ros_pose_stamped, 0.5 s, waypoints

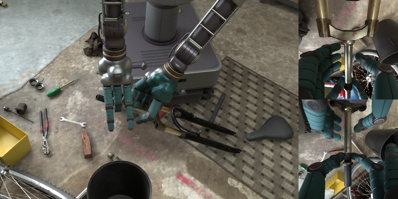R 530 -313 370, 15 -1 -99, 99 0 15, 16, tips 0 -25 232, 37 138 227, 0 19 234, -37 124 232. L 539 -218 303, 6 -51 -86, 99 -4 10, 50, tips 0 40 231, 37 -37 234, 0 -38 234, -37 -38 234. Camera 1372 -421 1402, -62 18 -76, 20 98 7
right_pose: {position: {x: 0.5299, y: -0.3133, z: 0.3700}, orientation: {x: 0.707, y: 0.703, z: 0.051, w: 0.056}}
right_gripper: {position: 0.0158}
right_thumb: {thumb_x: 0.0000, thumb_y: -0.0253, thumb_z: 0.2316}
right_index: {index_x: 0.0368, index_y: 0.1382, index_z: 0.2268}
right_middle: {middle_x: 0.0000, middle_y: 0.0188, middle_z: 0.2344}
right_ring: {ring_x: -0.0368, ring_y: 0.1244, ring_z: 0.2317}
left_pose: {position: {x: 0.5391, y: -0.2180, z: 0.3029}, orientation: {x: 0.704, y: 0.659, z: -0.155, w: 0.214}}
left_gripper: {position: 0.0496}
left_thumb: {thumb_x: 0.0000, thumb_y: 0.0396, thumb_z: 0.2315}
left_index: {index_x: 0.0368, index_y: -0.0375, index_z: 0.2344}
left_middle: {middle_x: 0.0000, middle_y: -0.0382, middle_z: 0.2343}
left_ring: {ring_x: -0.0368, ring_y: -0.0380, ring_z: 0.2344}

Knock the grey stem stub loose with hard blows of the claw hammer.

right_pose: {position: {x: 0.5293, y: -0.3133, z: 0.3737}, orientation: {x: 0.708, y: 0.702, z: 0.052, w: 0.055}}
right_gripper: {position: 0.0010}
right_thumb: {thumb_x: 0.0000, thumb_y: -0.0074, thumb_z: 0.2242}
right_index: {index_x: 0.0369, index_y: 0.1419, index_z: 0.2243}
right_middle: {middle_x: 0.0000, middle_y: -0.0078, middle_z: 0.2218}
right_ring: {ring_x: -0.0369, ring_y: 0.1248, ring_z: 0.2315}
left_pose: {position: {x: 0.5397, y: -0.2247, z: 0.2949}, orientation: {x: 0.702, y: 0.663, z: -0.150, w: 0.215}}
left_gripper: {position: 0.0476}
left_thumb: {thumb_x: 0.0000, thumb_y: 0.0377, thumb_z: 0.2315}
left_index: {index_x: 0.0369, index_y: -0.0345, index_z: 0.2344}
left_middle: {middle_x: 0.0000, middle_y: -0.0362, middle_z: 0.2343}
left_ring: {ring_x: -0.0369, ring_y: -0.0360, ring_z: 0.2344}
